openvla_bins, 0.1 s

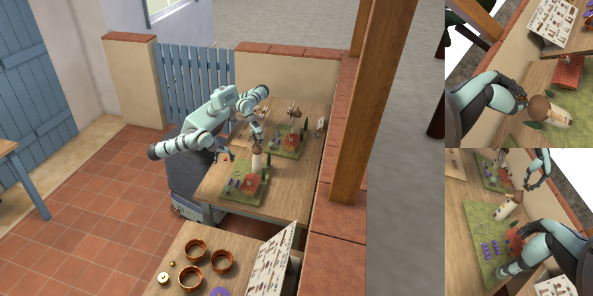R 8 66 1616, 4 79 61, 98 -14 12, 69, tips 13 -2 105, 20 80 105, 5 80 105. L 188 -35 1685, 9 82 56, -63 -38 67, 4, tips 13 -31 104, 20 -49 105, 4 -48 105. Base. Camera 1231, -4 -80 -60

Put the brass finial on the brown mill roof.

128 128 128 128 128 128 217 128 128 128 128 128 128 128 128 128 128 129 129 128 128 128 0 128 128 128 128 128 128 128 128 128 128 128 128
